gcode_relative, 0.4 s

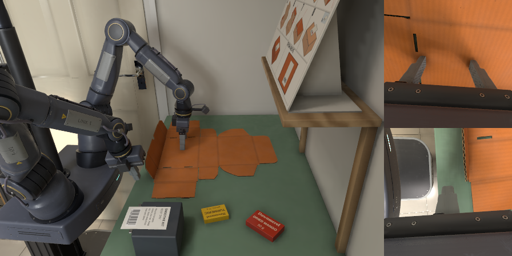R 304 -43 39, 11 27 -96, 99 8 14, 0. L 411 225 15, -9 -1 -100, 11 -99 0, 79. Base. Camera 647 -763 603, -17 87 -46, 99 16 -7

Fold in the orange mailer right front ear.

T1 G91 G1 X0.9 Y7.1 Z-1.6 A-0.1 B-0.1 C0.1 S0.1
T2 G91 G1 X0.0 Y0.0 Z0.0 A0.0 B0.0 C0.0 S80.0
